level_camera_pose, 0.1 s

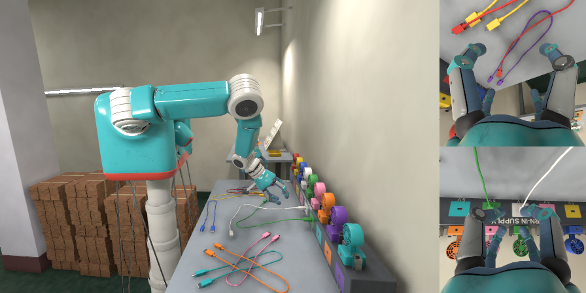R 218 366 807, 65 76 -2, 57 -47 67, 37, tips 0 -25 123, 25 0 123, 0 25 123, -25 0 123. L 169 359 1135, 10 99 13, -99 12 -9, 105, tips 0 60 123, 60 0 124, 0 -59 123, -60 0 123. Base. Camera 465, -1 19 98, 100 5 0
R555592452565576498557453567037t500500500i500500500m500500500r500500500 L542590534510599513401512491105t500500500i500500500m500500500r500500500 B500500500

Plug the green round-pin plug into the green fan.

R550588438561580501557456569037 L544593521522593528404525492090t500495500i489500500m500512500r512500500
